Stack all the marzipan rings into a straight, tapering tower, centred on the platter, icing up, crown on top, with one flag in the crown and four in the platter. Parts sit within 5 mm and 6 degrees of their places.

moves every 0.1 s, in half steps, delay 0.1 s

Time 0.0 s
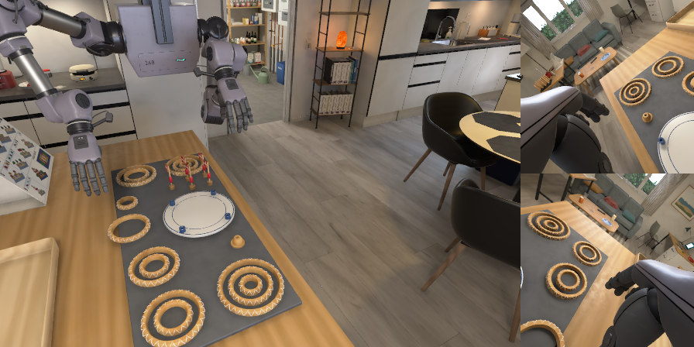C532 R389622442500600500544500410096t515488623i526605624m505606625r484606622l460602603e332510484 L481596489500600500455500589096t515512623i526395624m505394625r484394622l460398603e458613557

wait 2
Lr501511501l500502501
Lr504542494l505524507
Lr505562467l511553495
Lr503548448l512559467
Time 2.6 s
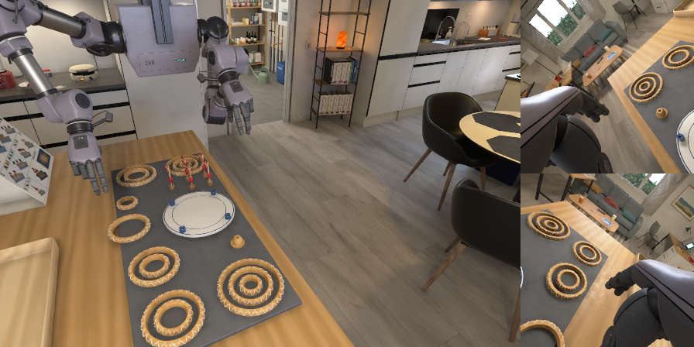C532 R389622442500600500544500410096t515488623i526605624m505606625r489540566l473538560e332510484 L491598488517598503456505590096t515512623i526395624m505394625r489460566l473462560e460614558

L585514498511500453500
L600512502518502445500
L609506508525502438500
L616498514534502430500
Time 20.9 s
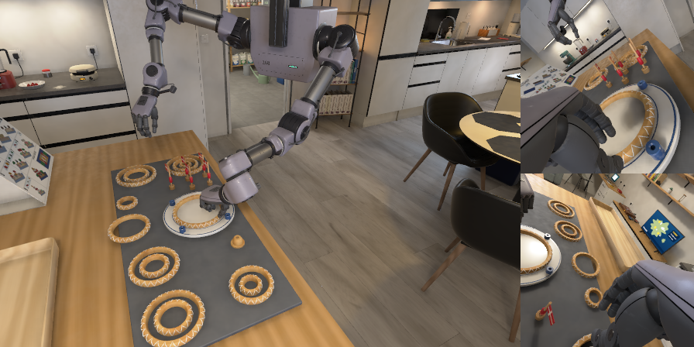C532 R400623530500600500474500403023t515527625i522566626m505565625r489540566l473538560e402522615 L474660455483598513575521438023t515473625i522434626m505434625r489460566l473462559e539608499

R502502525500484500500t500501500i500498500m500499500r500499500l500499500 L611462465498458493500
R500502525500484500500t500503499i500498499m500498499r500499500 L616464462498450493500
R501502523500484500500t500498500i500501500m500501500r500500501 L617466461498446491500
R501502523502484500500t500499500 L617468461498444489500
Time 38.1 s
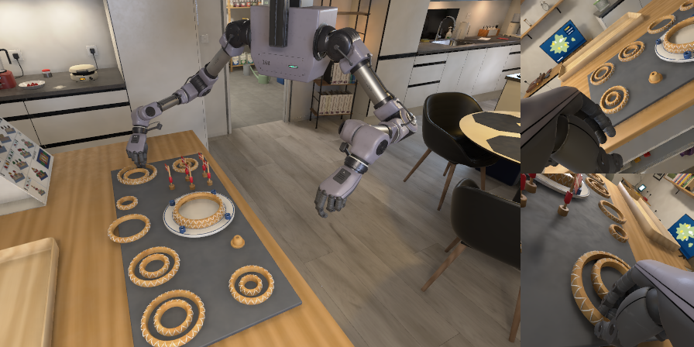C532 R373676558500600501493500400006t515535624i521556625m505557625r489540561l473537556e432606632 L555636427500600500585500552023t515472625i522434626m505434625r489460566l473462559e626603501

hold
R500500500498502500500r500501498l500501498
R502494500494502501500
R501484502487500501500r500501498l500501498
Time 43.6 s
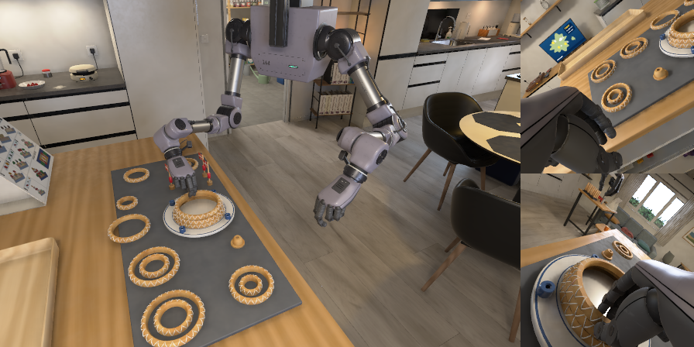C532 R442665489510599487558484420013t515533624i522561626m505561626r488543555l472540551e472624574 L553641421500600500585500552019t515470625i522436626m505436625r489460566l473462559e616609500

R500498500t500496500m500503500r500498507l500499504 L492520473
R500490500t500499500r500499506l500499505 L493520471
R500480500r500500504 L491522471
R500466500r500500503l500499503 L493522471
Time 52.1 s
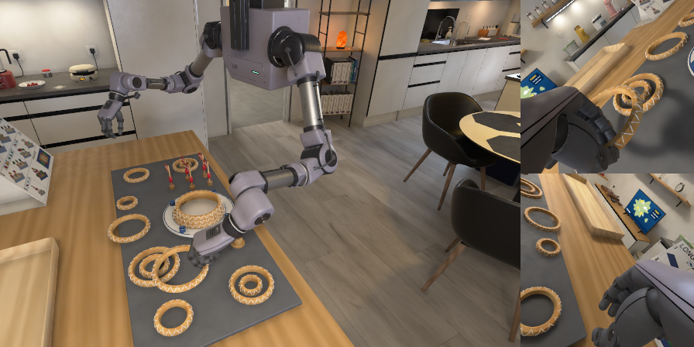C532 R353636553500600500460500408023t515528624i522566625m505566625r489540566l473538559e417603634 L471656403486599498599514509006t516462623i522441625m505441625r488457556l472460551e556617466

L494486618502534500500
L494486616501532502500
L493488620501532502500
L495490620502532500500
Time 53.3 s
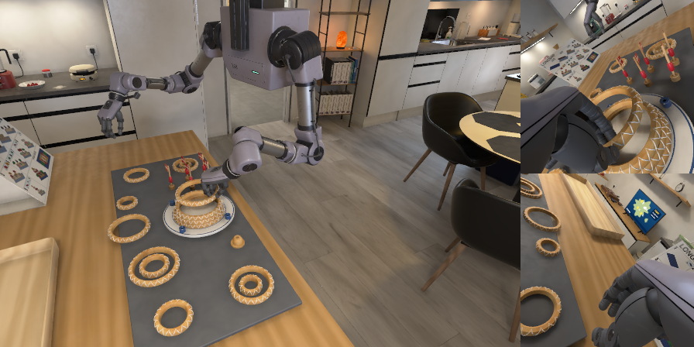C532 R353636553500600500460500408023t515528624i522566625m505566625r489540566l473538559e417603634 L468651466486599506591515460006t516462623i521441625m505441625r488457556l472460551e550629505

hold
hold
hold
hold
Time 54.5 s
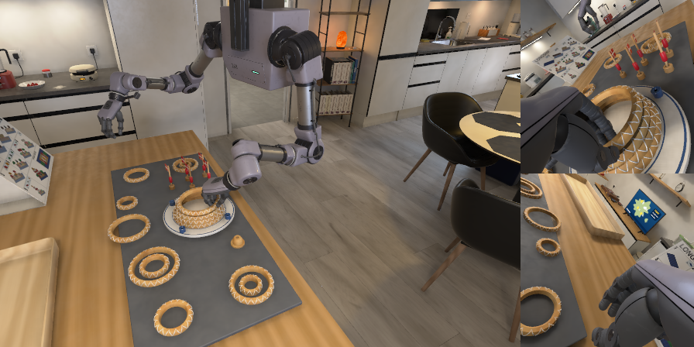C532 R353636553500600500460500408023t515528624i522566625m505566625r489540566l473538559e417603634 L468662466486599508590516460006t516462623i521441625m505441625r488457556l472460551e551629506

hold
L500500500
Lt501488496i499510497m500507497
Lt500496499i500503499m500502499
Lt500501500i500499500m500499500
L500500500
Lt500501500m500499500
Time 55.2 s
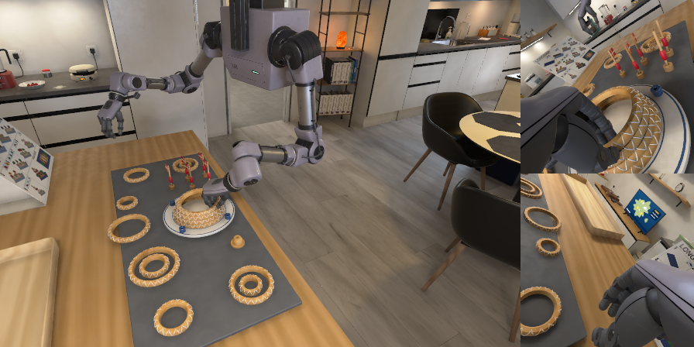C532 R353636553500600500460500408023t515528624i522566625m505566625r489540566l473538559e417603634 L468662466486599508590516460010t515464624i522439625m505439625r488457556l472460551e552629506

Li500499500
Lt500503500i500497500m500497500
Lt500506500i500495500m500496500r500501503l500501502
Lt500507500i500497500r500501505l501502505
Lr500501505l501502505
L500498500t500502501r500501505l500501505
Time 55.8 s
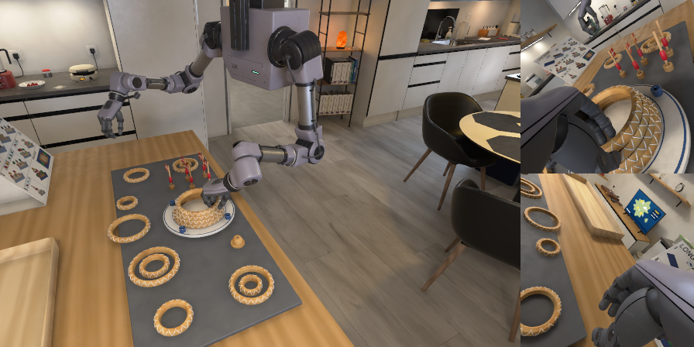C532 R353636553500600500460500408023t515528624i522566625m505566625r489540566l473538559e417603634 L468662466486599508590516460021t515470624i522435625m505435625r488458560l473462554e552629506

L500490500r500501504l500500504
L500480500r500501504
L500466500r500501502
L498458493500498498500l500500501
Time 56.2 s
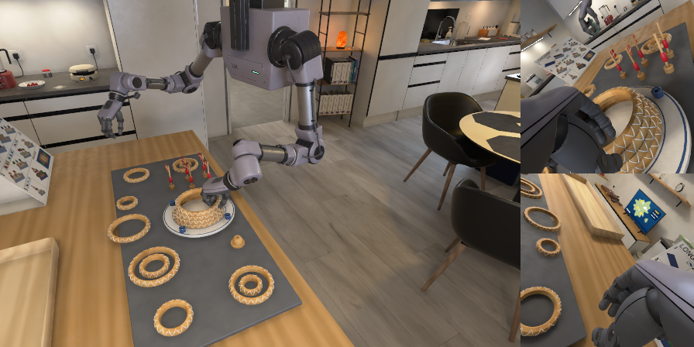C532 R353636553500600500460500408023t515528624i522566625m505566625r489540566l473538559e417603634 L468659466486599508590516460022t515472625i522435625m505435625r489459565l473462559e552629505

L482470463499490498500
L462492427497480495500
L450510401498466493500
L448520395496456491500
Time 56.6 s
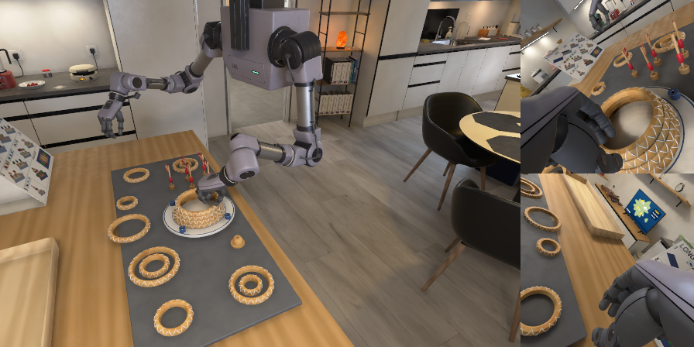C532 R353636553500600500460500408023t515528624i522566625m505566625r489540566l473538559e417603634 L463655456488599505594514469022t515472625i522435625m505435625r489460566l473462560e544629497

L448528391497450489500
L445530388497446487500
L445530390497448489500
L447528396497454489500
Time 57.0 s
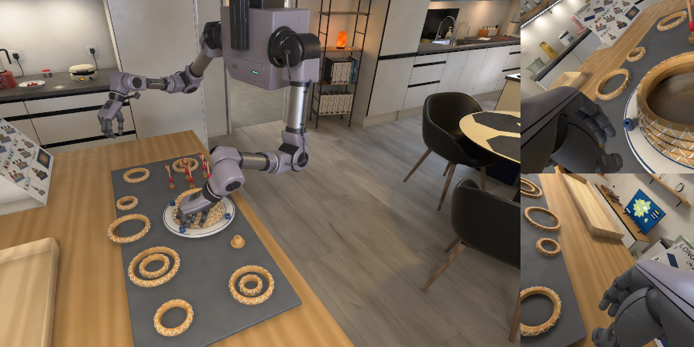C532 R353636553500600500460500408023t515528624i522566625m505566625r489540566l473538559e417603634 L452660433495600501600505504022t515472625i522435625m505435625r489460566l473462560e529627489

L455526413498464491500
L465520432499474494500
L483512461499486498500
hold
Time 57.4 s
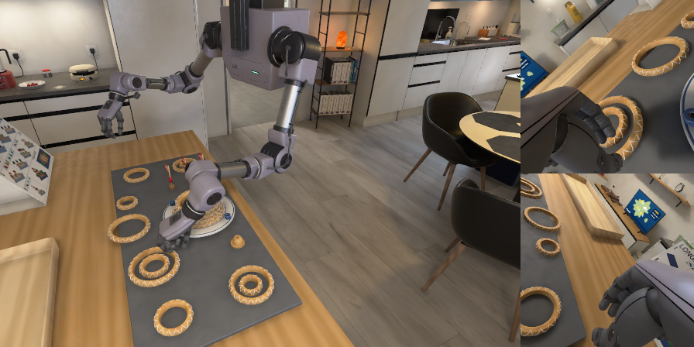C532 R353636553500600500460500408023t515528624i522566625m505566625r489540566l473538559e417603634 L444665416500600501596500527022t515472625i522435625m505435625r489460566l473462560e518624482

L500502500
L500502502
L500504500t500499500i500501500m500502500
L501518502
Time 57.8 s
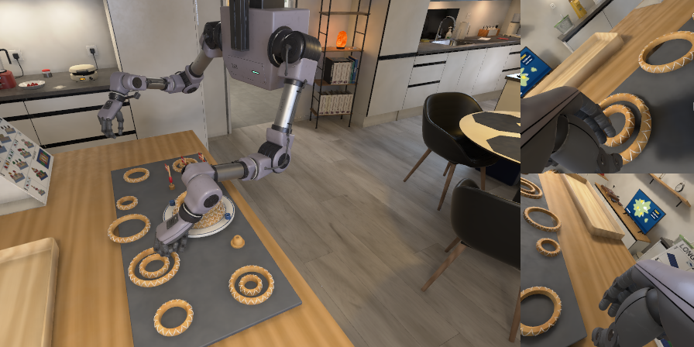C532 R353636553500600500460500408023t515528624i522566625m505566625r489540566l473538559e417603634 L444665415500600500596500527022t515471625i522435625m505435625r489460566l473462560e518624482

L503532505m500501500
L501540504
L501540502
L506530501
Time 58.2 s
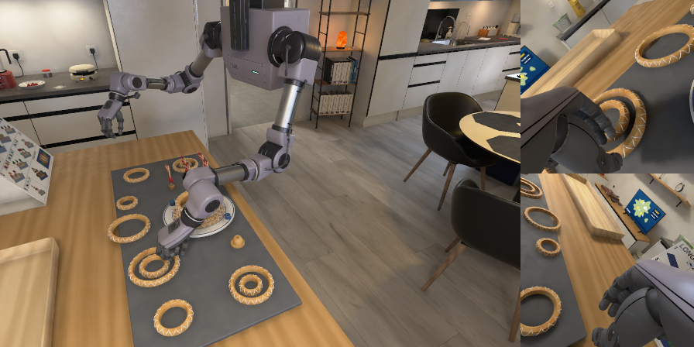C532 R353636553500600500460500408023t515528624i522566625m505566625r489540566l473538559e417603634 L444672416500600500596500527020t515471625i522436625m505436625r489460566l473462560e518624483

L512520503
L510512502
L508506502
L503504503
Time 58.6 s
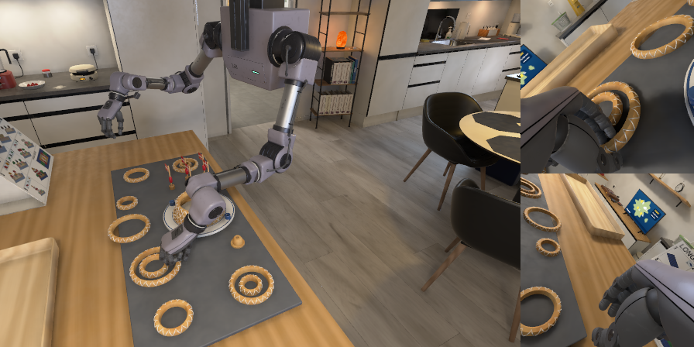C532 R353636553500600500460500408023t515528624i522566625m505566625r489540566l473538559e417603634 L446676416500600500596500527020t515471625i522436625m505436625r489460566l473462560e520625484

hold
hold
Lt500497500i500504500m500504500
Lt500495500i500505500m500505500
Li499505500m500503500
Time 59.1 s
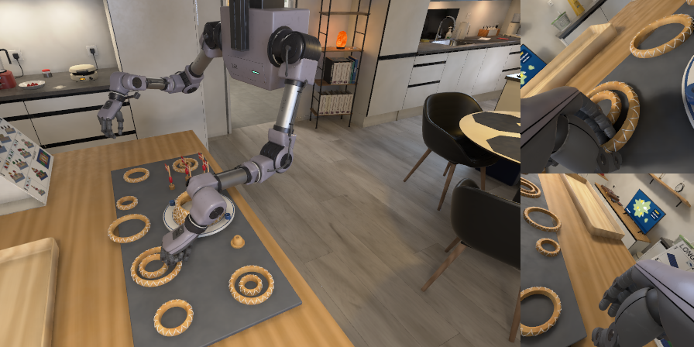C532 R353636553500600500460500408023t515528624i522566625m505566625r489540566l473538559e417603634 L446676416500600500596500527016t515469625i522438625m505438626r489460566l473462560e520625484

Lt500494500i499506500m500499500
Li499506500
Lt500493498i500503499m500503499
Lt501485494i500505497m500508497r500500498l500500498
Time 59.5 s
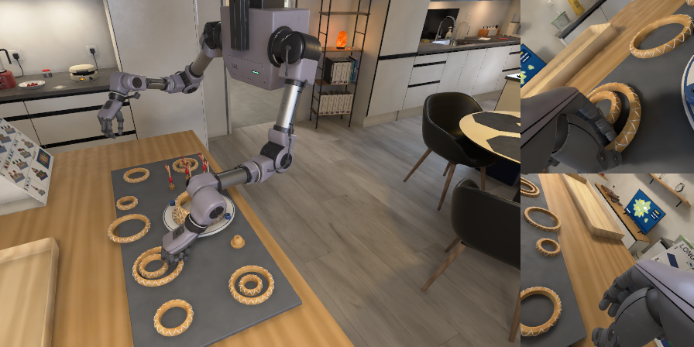C532 R353636553500600500460500408023t515528624i522566625m505566625r489540566l473538559e417603634 L446676417500600500596500527013t515468626i521442626m505438626r489460566l473462560e520625484

Lt502477491i499509496m500511496r500500497
Li499510496r500500497l500500497
Lr500500497
Li499510496r500500497l500500498
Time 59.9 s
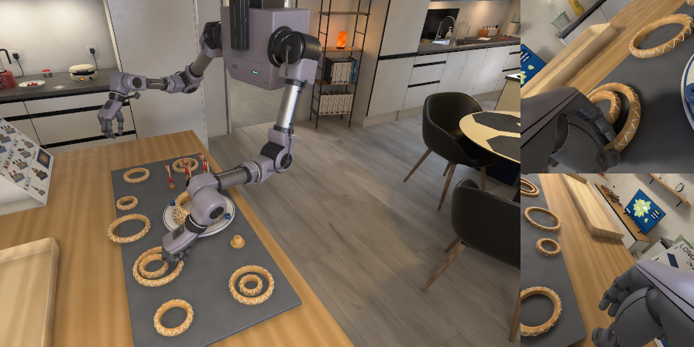C532 R353636553500600500460500408023t515528624i522566625m505566625r489540566l473538559e417603634 L446676417500600500596500527009t515466624i521442625m505442625r489460563l473462557e520625484

Lr500500497l500500498
Lr500499497l500500498
R505504487500498500500t500501500 L500498500500500502500
R515512463500492500500t500506499i500497500m500498500r500500499l500500499 L502490500499500506500t503479492r500499498l500499498
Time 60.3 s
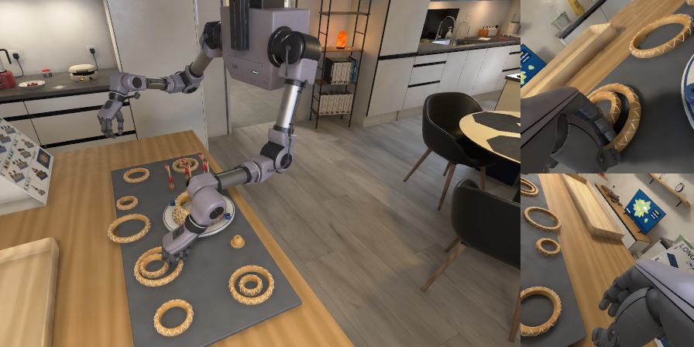C532 R353636553500600500460500408023t515528624i522566625m505566625r489540566l473538559e417604632 L446676417500600500596500527008t515466624i521442625m505442625r488459559l473462554e520625484

R526522436500486500500t500501500i500499500m500499500r500499500l500500501 L502478499498500510500
R535530416500482500500t500504500i500498500m500499500l500500501 L502468499497500514500r500499498l500499498
R538532402500476500500t501510498i500495499m500495499r500500498l500500498 L502460499497500514500
R542534397500472500500t500499500i500499500m500499500r500500501l500500499 L502454500498500510500t502487496i499509497m500507497r500499499l500499499
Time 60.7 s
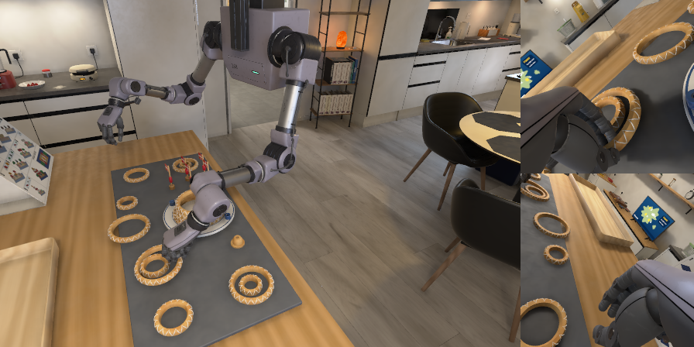C532 R359641539500600499470499404017t515532624i522564625m505564625r489540566l473538560e424618609 L446671417493600498596508527008t515464624i521441625m505441625r488458556l473461552e525626485

R542532397502468500500i500502501r500500501 L506448516499506506500t502485495m500508496l500499499
R542534395502466500500i500503501m500502501l500500501 L519444550499514504500t502483494i499511496l500499499
R545534394500466500500i500501500 L534444580500528502500t502481493i499512495m500509495
R543534399500466500500 L542450599500540500500
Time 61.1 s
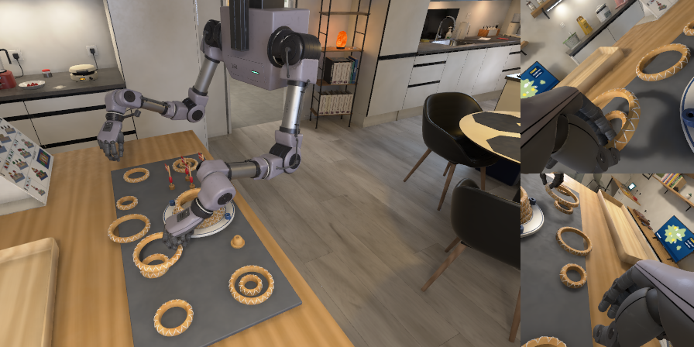C532 R368648517500600500494500400018t515530624i522564626m505563625r489540566l473538559e431623581 L449660423488599497597512521008t515465624i521441626m505442625r488457556l472460551e531628489

R541534399500466500500 L543454609502548500500
R540534395500466500500 L546456614502554500500
R542534395500468502500 L546460614502554500500
R542532395500468502500 L546466616502550500500
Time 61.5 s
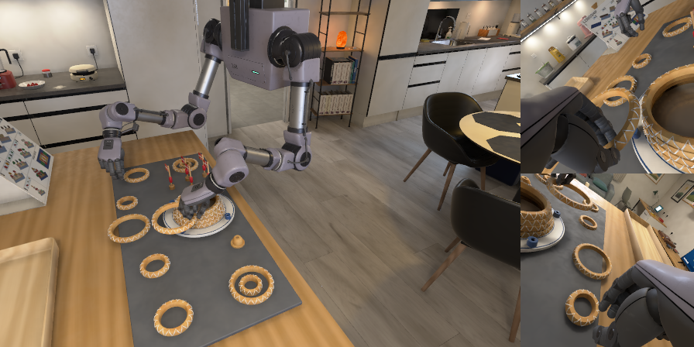C532 R376656495501600500518500402018t515530624i522564625m505564625r489540566l473538559e435619559 L458650446488599500598512487008t515465624i521442625m505442625r488457556l472460551e541629496

R541532399500470500500 L541482603504542501500
R539532398500474500500 L532502582504532499500
R536530410500480502500 L519512550502520499500
R530524427500484502500 L508510525
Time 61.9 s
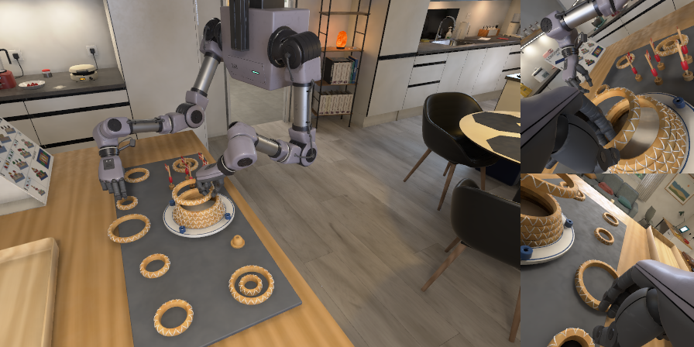C532 R385663474500600501538500408018t515530624i522564625m505564625r489540566l473538559e435609543 L466648465489599504592512461008t515465624i521442625m505442625r488457556l472460551e544630507

R519516455500490500500
R507506479498496500500
R501502496 L498500500502500500500
hold
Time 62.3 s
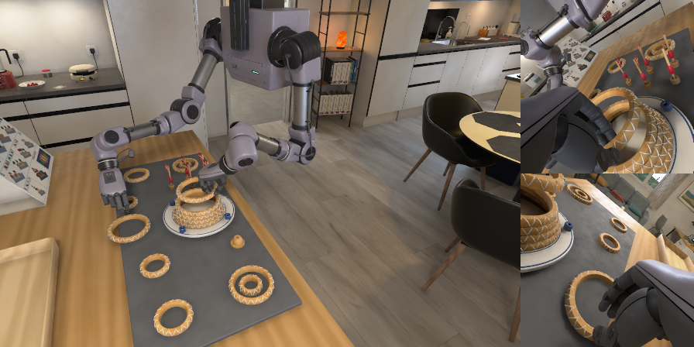C532 R388665465500600500544500410018t515530624i522564625m505564625r489540566l473538559e434605538 L467649466489599505591512460008t515465624i521442625m505442625r488457556l472460551e544630507

hold
hold
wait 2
L498498500
hold
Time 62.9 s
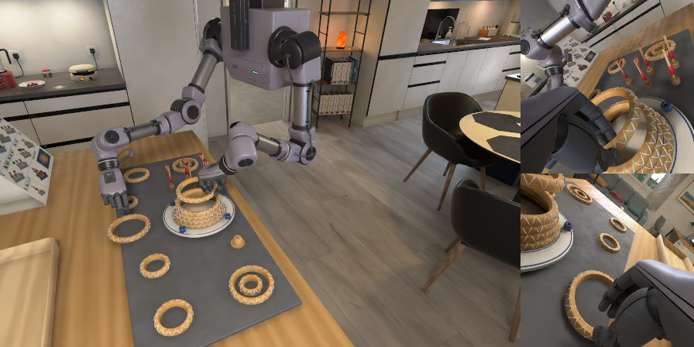C532 R388665465500600500544500410018t515530624i522564625m505564625r489540566l473538559e434605539 L467649466489599505591512460008t515465624i521442625m505442625r488457556l472460551e544630507

R500500500
hold
R502502500 L500502500
R500514500 L500514500
R500528502 L501530502
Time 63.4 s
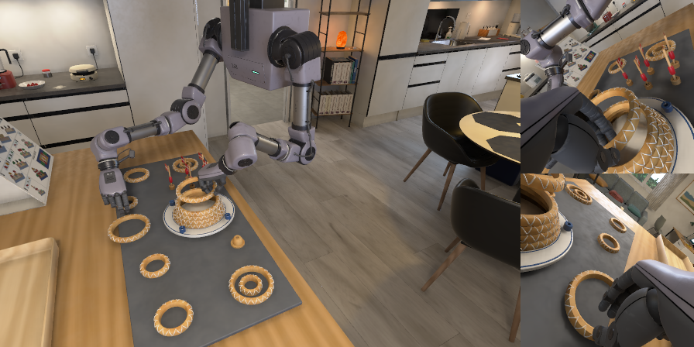C532 R389666466500600500544500410018t515530624i522564625m505564625r489540566l473538559e434605539 L466649466489599505591512460008t515465624i521442625m505442625r488457556l472460551e544630507

R499538504 L501538502
R501542502 L500540502
R502536500 L500534500
R500526500 L500524500
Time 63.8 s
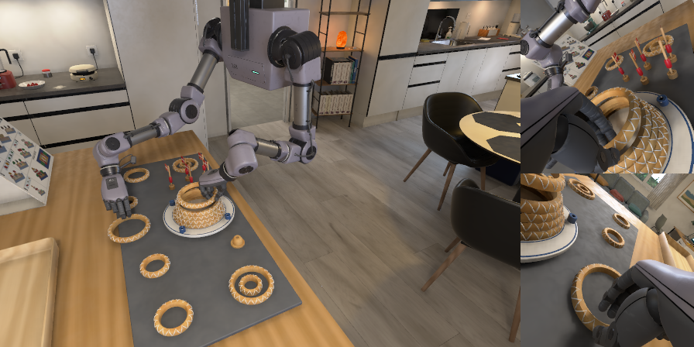C532 R389674466500600500544500410018t515530624i522564625m505564625r489540566l473538559e432604539 L466657467489599505591512460008t515465624i521442625m505442625r488457556l472460551e545630509

R498512500 L500514500t502485495i499510496
Lt502488497i499509497m500507497
hold
Lt502486496
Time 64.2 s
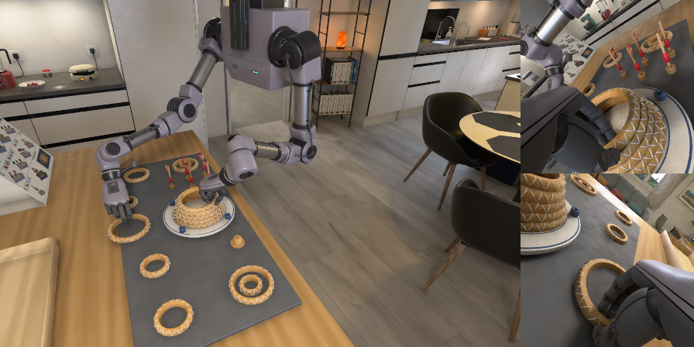C532 R388676466500600500544500410018t516530624i522564625m505564625r489540566l473538559e431604538 L466659467489599505591512460009t515465624i521441625m505442625r488457556l472460551e545630510

Rt499501500i500499500m500498500 Lt501490497i499507498m500506498
Rt499504500i500495500m500495500 Lt500497499i500503499m500502499
Rm500495500 L500500500t500501500i500500499m500500499
Rt500504500i499494500m500495500 Li500499500m500499500
Rt500499500i499494500m500500499 Lt500501500i500499500m500499500
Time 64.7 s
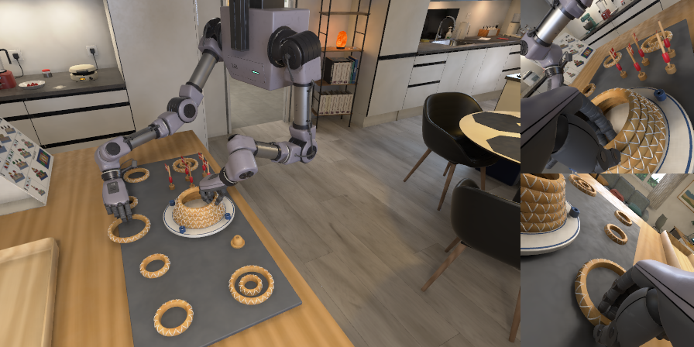C532 R389676466500600500544500410013t515532624i522560626m505560626r489540566l473538559e431604538 L466659467489599505591512460011t515466624i522440625m505440625r488457556l472460551e545630510

Rt500501500i500498500m500498499 Lt500501500i500499500m500499500
Rt501508498i500496498m500496498r500500499 Lt500503500i500497500m500497500
Rt502517495i499493497m500492497r500500497l500500497 Lt500506500i500495500m500495500r500501503l500501502
Rt502521493i499491496m500491496 Lt500504500m500496500r500502506l501502505
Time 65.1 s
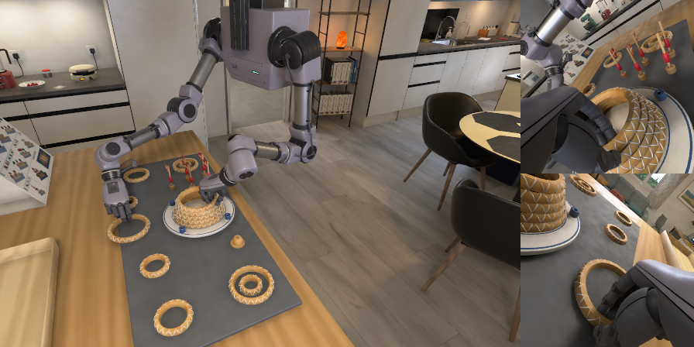C532 R388676466500600500544500410011t515532624i521558625m505558625r489540565l473538559e431604538 L466659467489599505591512460016t515469625i522438625m505438625r488457556l472460551e545630510

R502502500m500491496r500500497 Lr500503507l501502506
Ri499491497r500500497l500500498 Lr500501505l500501505
Rm500491496r500500497l500500498 Lr500500504l500500504
Rr500500497l500500498
